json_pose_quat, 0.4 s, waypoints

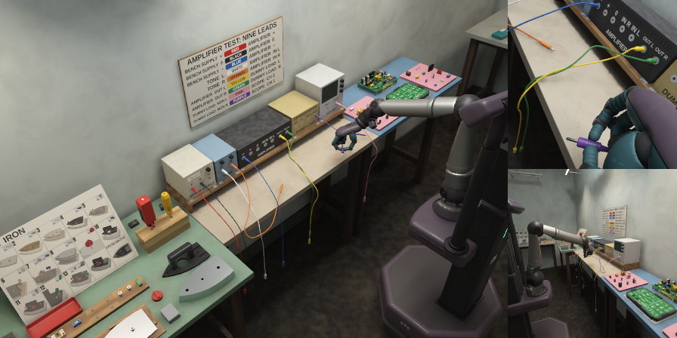R 502 173 877, -6 25 -97, 73 67 13, 1, tips 18 34 106, 19 55 108, 7 46 62, -10 43 56, -22 42 51. Base. Camera -464 1393 2113, 60 -46 -65, -65 -76 -6
{"arm": {"position": [0.502, 0.173, 0.877], "rotation": [0.079, -0.390, -0.911, -0.106], "gripper": 0.001, "thumb": [0.018, 0.034, 0.106], "index": [0.019, 0.055, 0.108], "middle": [0.007, 0.046, 0.062], "ring": [-0.010, 0.043, 0.056], "little": [-0.022, 0.042, 0.051]}, "base": [0.000, 0.000, 0.000]}

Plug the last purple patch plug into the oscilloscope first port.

{"arm": {"position": [0.520, 0.146, 0.917], "rotation": [0.146, -0.592, -0.789, -0.069], "gripper": 0.000, "thumb": [0.018, 0.041, 0.103], "index": [0.020, 0.049, 0.105], "ring": [-0.011, 0.043, 0.056]}}
